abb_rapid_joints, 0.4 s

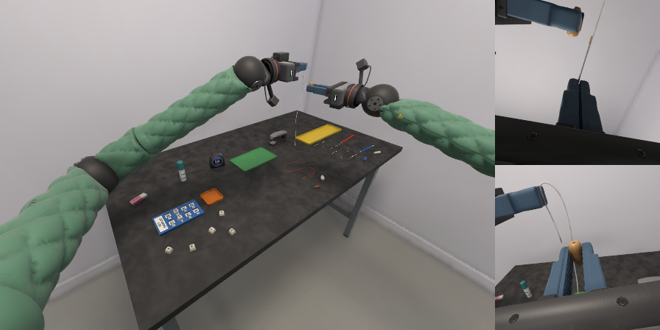R joints 76 56 -65 108 -92 14 -2, 884 -172 1215, 65 76 0, 76 -65 1, 13. L joints 75 25 -57 103 41 -35 35, 876 -126 1281, 64 -77 0, 77 64 0, 1. Torso joints 610. Camera 153 3 1388, 83 5 -56, 6 -100 0
T_ROB_R: MoveAbsJ [76.1,55.9,-65.1,107.5,-92.4,14.4,-2.1], vmax, fine, tool0;
T_ROB_R: g_MoveTo 13.4;
T_ROB_L: MoveAbsJ [75.5,25.2,-57.0,103.5,40.8,-35.3,35.2], vmax, fine, tool0;
T_ROB_L: g_MoveTo 0.6;
Set_torso [610.3];

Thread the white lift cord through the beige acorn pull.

T_ROB_R: MoveAbsJ [76.2,55.9,-65.2,107.5,-92.6,14.4,-2.0], vmax, fine, tool0;
T_ROB_R: g_MoveTo 0.0;
T_ROB_L: MoveAbsJ [76.5,22.3,-57.0,101.6,39.8,-36.4,35.5], vmax, fine, tool0;
T_ROB_L: g_MoveTo 3.6;
